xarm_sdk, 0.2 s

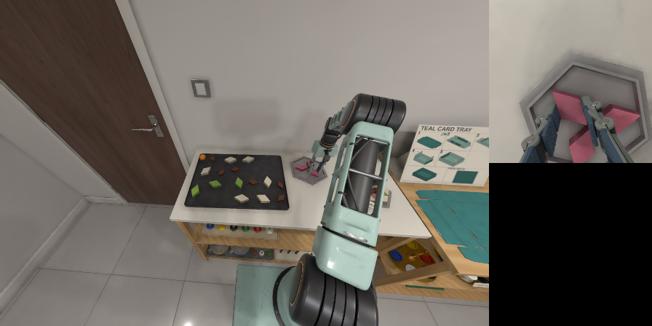R 604 -207 39, 0 -1 -100, -6 100 -1, 34. Base. Camera 0 140 714, 68 4 -73, 6 -100 0
arm.set_servo_cartesian([603.8, -207.3, 38.7, -179.4, -0.1, -176.4])
arm.set_gripper_position(211)
base.move(0.0, 0.0, 0.0)

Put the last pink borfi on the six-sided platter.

arm.set_servo_cartesian([603.9, -207.4, 39.0, -179.7, -0.1, -176.5])
arm.set_gripper_position(199)
base.move(0.0, 0.1, 0.0)
